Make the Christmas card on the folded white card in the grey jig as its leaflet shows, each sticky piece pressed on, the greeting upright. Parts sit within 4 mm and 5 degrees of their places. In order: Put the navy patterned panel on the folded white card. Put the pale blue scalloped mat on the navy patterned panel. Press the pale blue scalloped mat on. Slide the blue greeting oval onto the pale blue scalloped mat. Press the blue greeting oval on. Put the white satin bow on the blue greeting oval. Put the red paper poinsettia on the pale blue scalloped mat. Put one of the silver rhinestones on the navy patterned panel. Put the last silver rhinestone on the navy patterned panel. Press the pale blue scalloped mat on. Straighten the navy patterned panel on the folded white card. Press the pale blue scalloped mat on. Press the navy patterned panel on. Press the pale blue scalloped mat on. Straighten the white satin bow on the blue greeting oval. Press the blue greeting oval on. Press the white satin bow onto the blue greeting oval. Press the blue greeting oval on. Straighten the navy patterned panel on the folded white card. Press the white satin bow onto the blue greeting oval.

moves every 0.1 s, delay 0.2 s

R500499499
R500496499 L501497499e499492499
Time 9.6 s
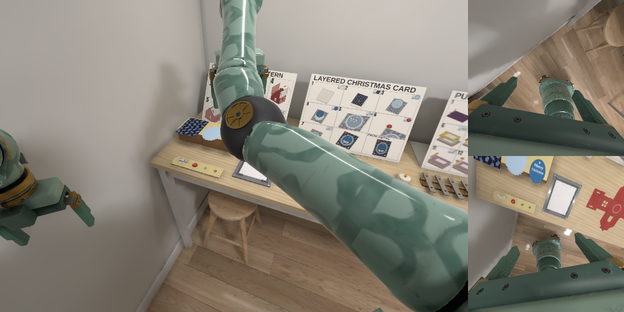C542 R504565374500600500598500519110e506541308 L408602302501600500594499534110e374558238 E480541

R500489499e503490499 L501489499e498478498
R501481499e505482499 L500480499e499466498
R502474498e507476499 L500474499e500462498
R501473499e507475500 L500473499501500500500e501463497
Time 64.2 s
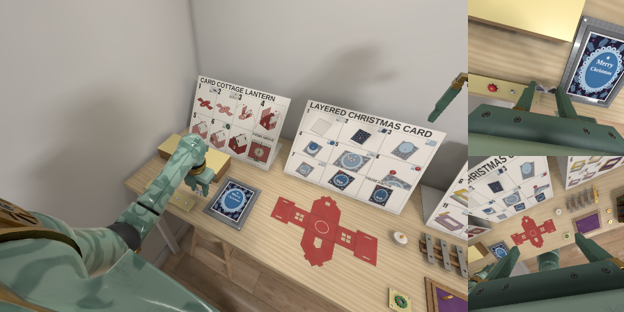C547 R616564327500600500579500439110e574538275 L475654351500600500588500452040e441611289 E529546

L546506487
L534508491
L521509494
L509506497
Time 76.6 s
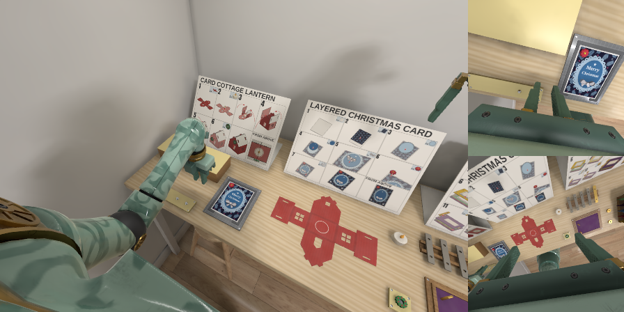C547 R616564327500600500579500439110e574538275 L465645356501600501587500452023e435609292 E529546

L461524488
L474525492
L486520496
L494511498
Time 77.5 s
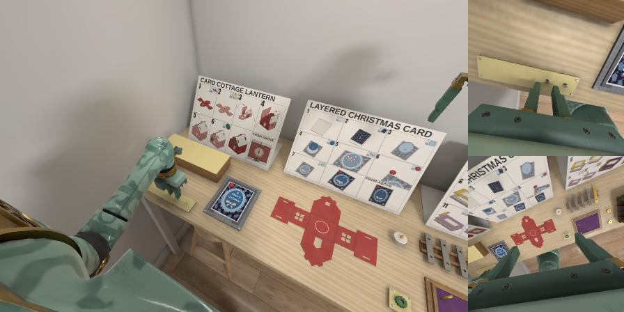C547 R616564327500600500579500439110e574538275 L447656351500600500587500451023e423610283 E529546

L501508501
L502515501
L502517500
L501513500
L500507500
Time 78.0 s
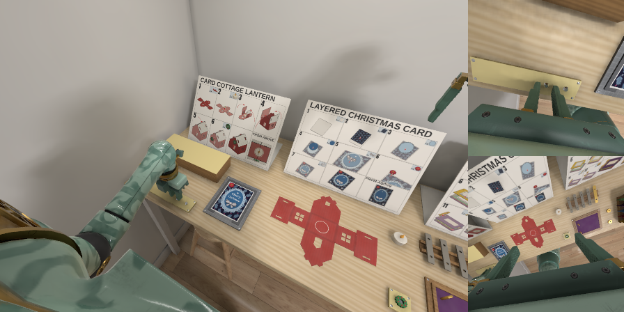C547 R616564327500600500579500439110e574538275 L448661351500600500587500452023e423610283 E529546

L500502500
hold
hold
L500501500500500500486
hold
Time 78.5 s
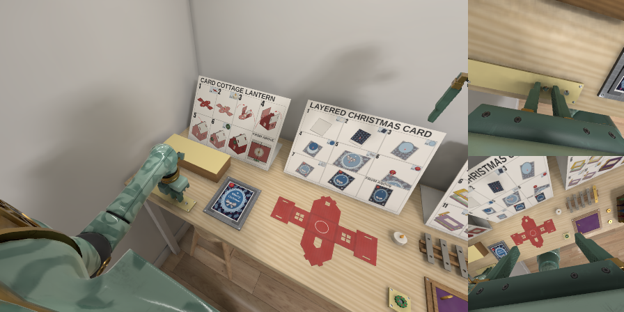C547 R616564327500600500579500439110e574538276 L448663351501600500587500451023e424610283 E529546

hold
L500502499500500500497
L500502499500500500497
L500502499500500500497
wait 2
L503492499e505502500
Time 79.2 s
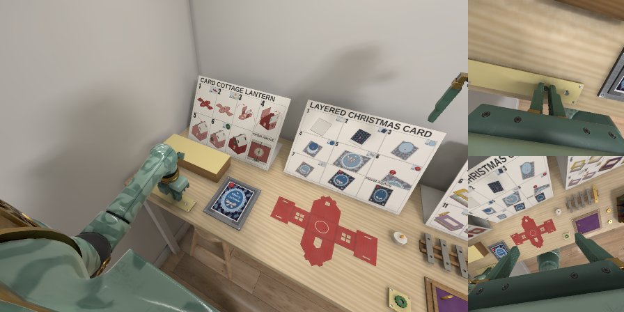C547 R616564327500600500579500439110e574538276 L448663352500600500587500451010e423610283 E529546

L508483498
L521479495
L533482492
L542489490
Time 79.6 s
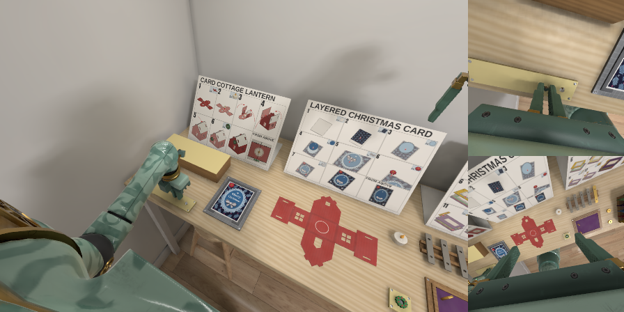C547 R616564327500600500579500439110e574538275 L452657350501600500587500451010e426611283 E529546

L545495489
L547499489
L546502489
L539508490
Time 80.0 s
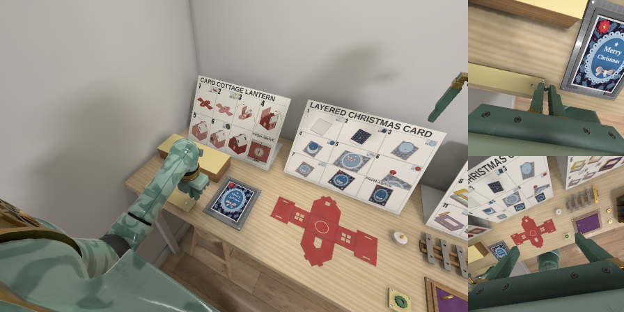C547 R616564327500600500579500439110e574538275 L471654346500600500587500452010e437613283 E529546

L530513492
L518514495
L507513498500500500500
L502512499
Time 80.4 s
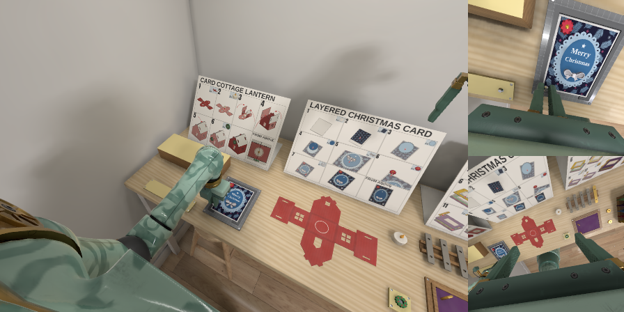C547 R616564327500600500579500439110e574538275 L484659343500600500588500452010e444614283 E529546

L500510499
L499505500
hold
hold
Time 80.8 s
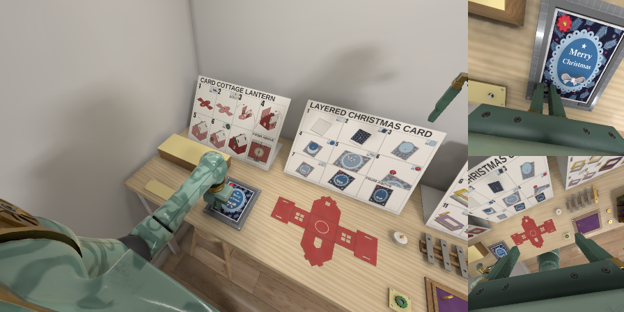C547 R616564327500600500579500439110e574538276 L485663343500600500588500452010e444614283 E529546

hold
L499501500500500500505
hold
hold
hold
